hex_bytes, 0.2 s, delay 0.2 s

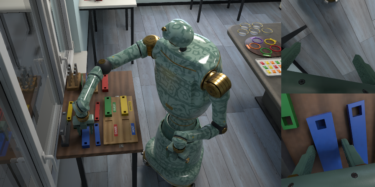R -291 1228 1033, 0 100 0, 99 0 15, 55. L 226 1344 922, 0 100 0, 78 0 -62, 110. Base. Camera 2029, 1 67 74, 100 -2 0

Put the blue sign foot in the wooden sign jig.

7FC8038057FF80080EDCA800800800800800800000800800800
